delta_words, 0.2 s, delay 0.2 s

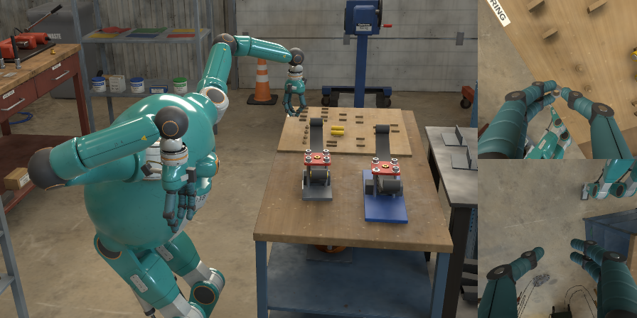R -157 653 1121, 0 100 0, 30 0 95, 40, tips 0 -29 145, 12 28 146, -12 28 146. L 201 805 2226, -1 100 1, 77 1 -64, 6, tips 0 13 145, 12 -9 146, -12 -10 146. Base. Camera 886, -1 41 91, 100 4 0

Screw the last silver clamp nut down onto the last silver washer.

R right 0 open 1t500500500i500500500m500500500 L right 0 close 6t500487495i500509496m500509496 B500502479
